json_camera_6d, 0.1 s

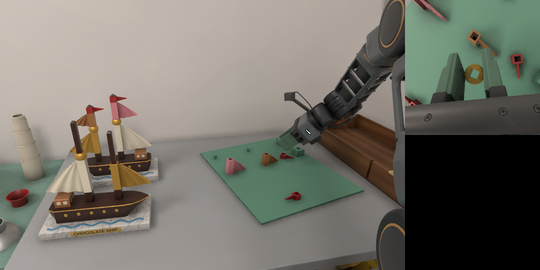R 249 19 815, -62 54 57, 40 -40 82, 24. Base. Camera 1240, 0 -91 -41
{"arm": {"position": [0.249, 0.019, 0.815], "rotation": [-0.673, -0.739, -0.028, 0.404, -0.398, 0.824], "gripper": 0.024}, "base": [0.000, 0.000, 0.000]}

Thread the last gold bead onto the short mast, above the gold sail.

{"arm": {"position": [0.204, 0.008, 0.788], "rotation": [-0.727, -0.682, -0.087, 0.288, -0.417, 0.862], "gripper": 0.022}, "base": [0.000, 0.000, 0.000]}
